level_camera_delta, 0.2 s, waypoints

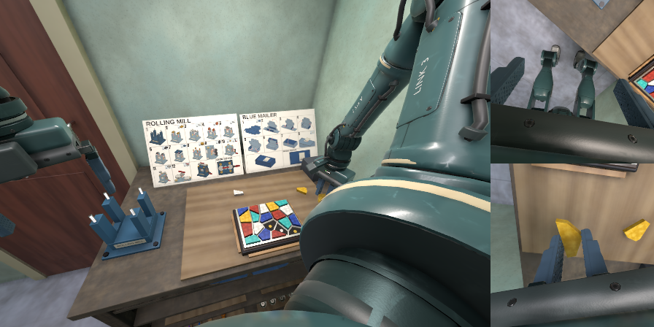R 265 405 396, 0 100 0, -55 0 83, 23. L -286 197 174, 0 100 0, 75 0 66, 110. Base. Head -41 35. Camera 533, 0 57 82, 100 0 0

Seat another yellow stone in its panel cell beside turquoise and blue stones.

R496501492500503500478 L500500500 B500500500
